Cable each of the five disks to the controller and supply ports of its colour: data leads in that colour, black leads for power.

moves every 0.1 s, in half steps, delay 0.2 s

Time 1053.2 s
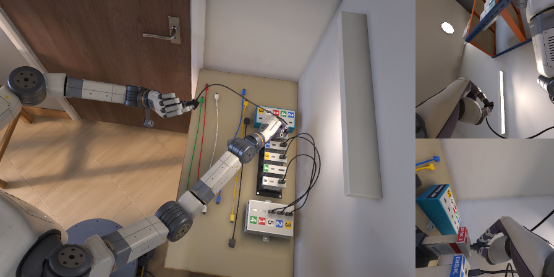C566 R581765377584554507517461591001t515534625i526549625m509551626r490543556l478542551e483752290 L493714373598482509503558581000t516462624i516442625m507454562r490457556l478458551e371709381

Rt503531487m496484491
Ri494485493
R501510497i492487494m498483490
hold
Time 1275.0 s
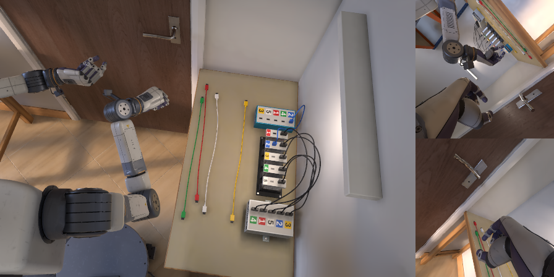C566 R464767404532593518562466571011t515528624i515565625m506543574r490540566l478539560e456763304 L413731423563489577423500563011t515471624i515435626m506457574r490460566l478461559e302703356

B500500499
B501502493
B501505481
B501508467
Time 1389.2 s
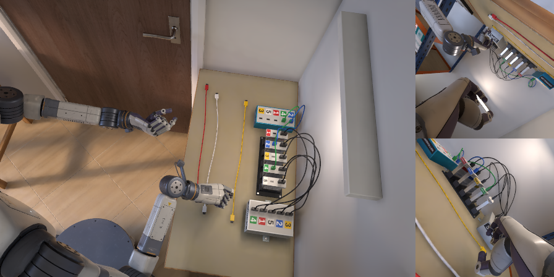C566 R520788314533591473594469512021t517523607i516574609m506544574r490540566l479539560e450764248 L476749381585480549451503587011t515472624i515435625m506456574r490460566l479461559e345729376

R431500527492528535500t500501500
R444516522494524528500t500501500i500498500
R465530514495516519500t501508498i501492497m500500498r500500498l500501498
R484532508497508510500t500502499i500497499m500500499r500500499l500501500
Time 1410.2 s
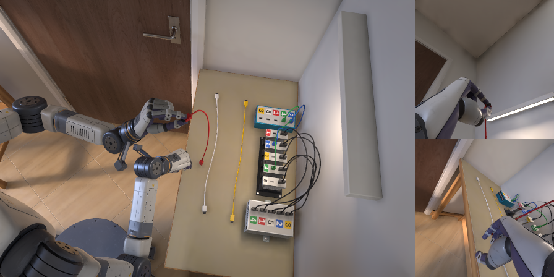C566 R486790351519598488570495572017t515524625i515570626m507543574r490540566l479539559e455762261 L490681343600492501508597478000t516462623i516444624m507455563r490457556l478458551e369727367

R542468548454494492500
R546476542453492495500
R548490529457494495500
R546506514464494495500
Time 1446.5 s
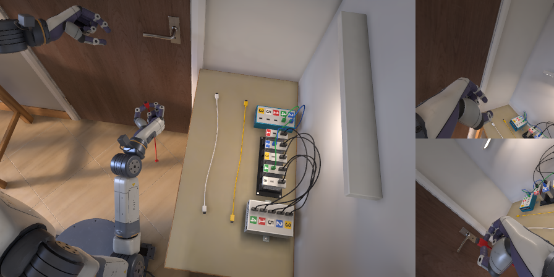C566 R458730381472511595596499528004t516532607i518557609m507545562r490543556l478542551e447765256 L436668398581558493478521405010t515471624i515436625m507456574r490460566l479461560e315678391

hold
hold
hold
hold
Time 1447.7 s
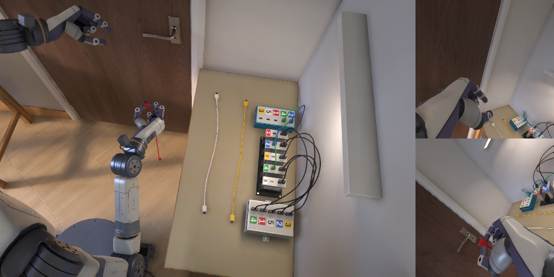C566 R458730381472511595596499528004t516532607i518557609m507545562r490543556l478542551e447765256 L436668398581558493478521405010t515471624i515436625m507456574r490460566l479461560e315678391

hold
R502488499501502502500
R504476499503504501500
R504466500503506501500e508496516
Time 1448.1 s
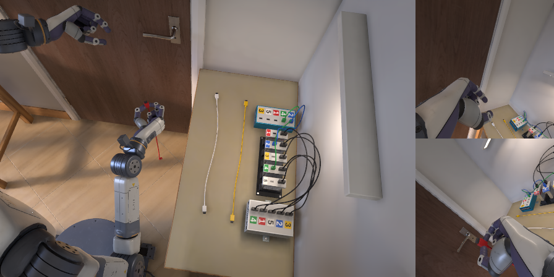C566 R458730381472511595596499528004t516532607i518557609m507545562r490543556l478542551e447765256 L436668398581558493478521405010t515471624i515436625m507456574r490460566l479461560e315678391

R504466500502506499500e522494519
R505462502503508501500e518494523
R506460500503508501500e506496526
R504456500504508500500e511492528
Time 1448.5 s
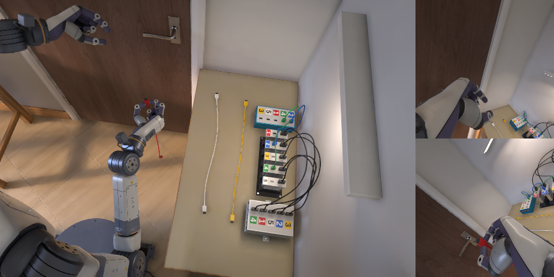C566 R459724381476509597597499524004t516532607i518557609m507545562r490543556l478542551e449764260 L436668398581558493478521405010t515471624i515436625m507456574r490460566l479461560e315678391

R504456500504508500500e522490528
R507452502504510500500e516490535
R509450501503510501500e504492539
R509448501503512501500e511488541
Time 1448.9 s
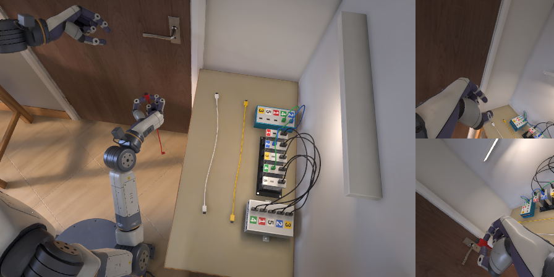C566 R461715382482506598598499518004t516532607i518557609m507545562r490543556l478542551e452763265 L436668398581558493478521405010t515471624i515436625m507456574r490460566l479461560e315678391

R509444501504512500500e523482543
R509440501504512500500e528478545
R509438501505512502500e534472549
R510438503505512502500e525472553 L502498499
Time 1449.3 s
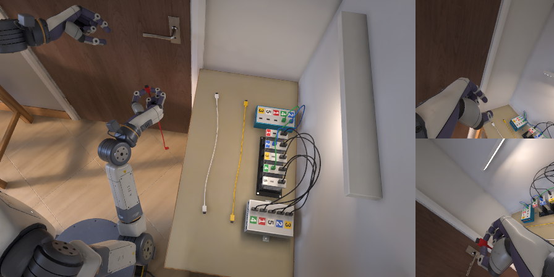C566 R463704382490503599599499510004t516532607i518557609m507545562r490543556l478542551e456760274 L436668398581558494478521405010t515471624i515436625m507456574r490460566l479461560e315677391

R511436502504514500500e525468554 L506496500
R511432502504516500500e528462560 L516490496500502500500
R513428501507516502500e537454561 L525486492499504503500
R513428501507516502500e534448560 L541478489499506503500
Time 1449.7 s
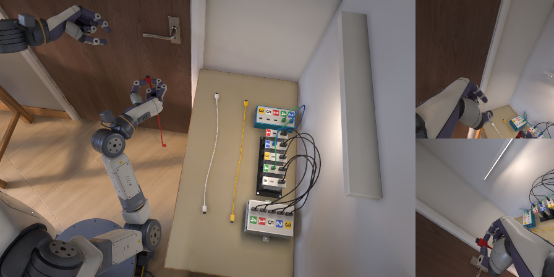C566 R465691382499500600600500501004t516532607i518557609m507545562r490543556l478542551e461753285 L437668398581558493478521405010t515471624i515436625m507456574r490460566l479461560e316677391

R518426502507516502500e536442559 L554472485497506503500
R522430500505518502500e534440553 L565466479497506503500
R528436500507518502500e523448547 L570464477498506505500
R536444499507518502500e512462536 L572464476498506505500
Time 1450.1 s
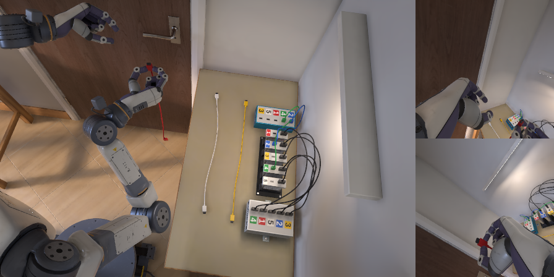C566 R469676382510495599599501490004t516532607i518557609m507545562r490543556l478542551e469742297 L445663395580559489474519405010t515471624i515436625m507456574r490460566l479461560e327672392

R543456496507516502500e509474522 L572468474498506505500
R552468495505516502500e513480510 L570470475499506503500
R555480493505514502500e513488501 L567476474499506503500
R557490493504514500500e503502497 L565480473499506503500
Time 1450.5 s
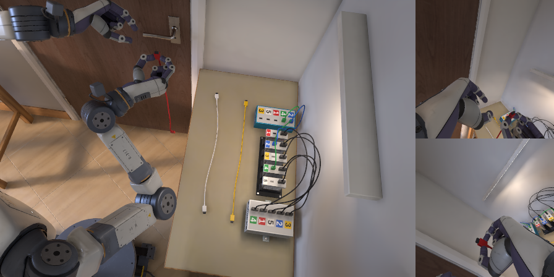C566 R477665382522491597597503478004t516532607i518557609m507545562r490543556l478542551e471735302 L460656389577562485469516406010t515471624i515436625m507456574r490460566l479461560e342666389

R557496493504512500500 L562484472497504503500
R553500492504510500500 L559490469
R550502491504510500500 L554498468498502501500
R548506492503510501500 L550508468500502500500
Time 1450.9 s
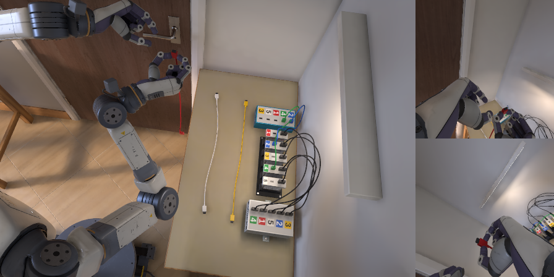C566 R488663380531488594595505469004t516532607i518557609m507545562r490543556l478542551e472736300 L472652384575563481465514407010t515471624i515436625m507456574r490460566l479461560e355662385

R545510493503508501500 L543514468
R540512493503506501500e514504480 L538518470e533498485
R535516491503506501500e513506478 L537518473e530498484
R530520488503506501500e510510477 L534518476
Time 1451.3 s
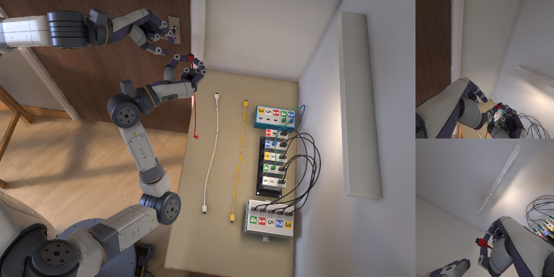C566 R498665378537486592593506464004t516532607i518557609m507545562r490543556l478542551e475737297 L482654377575564480464514408010t515471624i515436625m507456574r490460566l479461560e363662381

R524524489502506499500 L532520477
R518522486 L530520482
R513520484 L528520485
R508518482501502502500 L525518488
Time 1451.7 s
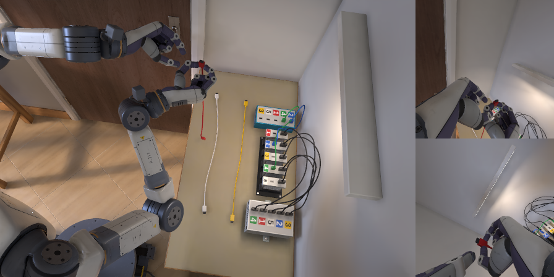C566 R504669376540485590591507460004t516532607i518557609m507545562r490543556l478542551e476739292 L489658372575564480464514408010t515471624i515436625m507456574r490460566l479461560e369662378

R507512480 L524516489
R505510479t501510493i505481485 L520514490e515496490
R504506481 L517512493e507486491
R500504483 L515510494e503484492
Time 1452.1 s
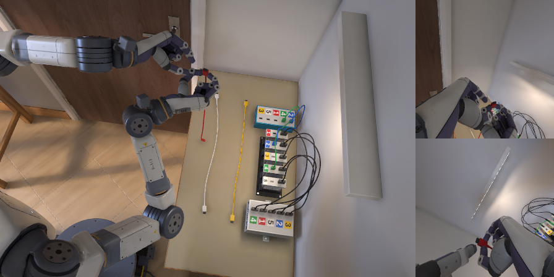C566 R506672372542485590591508459004t516532607i518557609m507545562r490543556l478542551e476741288 L494662369575563480464514408010t515471624i515436625m507456574r490460566l479461560e373663376

R499502486 L513510495e506490493
R500500489 L511508496e504490494
R501500491 L507508497e502488495
hold
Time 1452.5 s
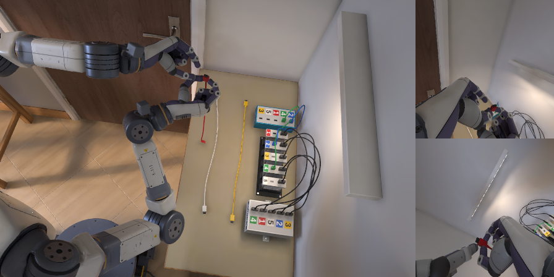C566 R506673369541485590591508459004t517532607i518557609m507545562r490543556l478542551e477742286 L497664368575563480464514408010t515471624i515436625m507456574r490460566l479461560e374661375

hold
R500500500 L501500502
hold
hold
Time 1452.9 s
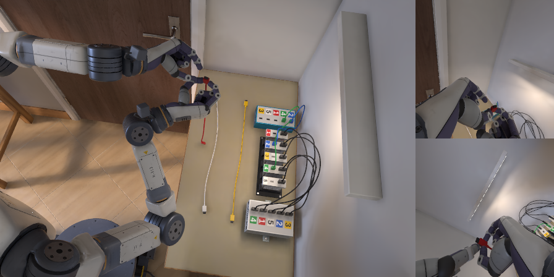C566 R506673368541485590591508459004t517532607i518557609m507545562r490543556l478542551e477743285 L498665368575563480464514408010t515471624i515436625m507456574r490460566l479461560e374660374

hold
hold
hold
hold
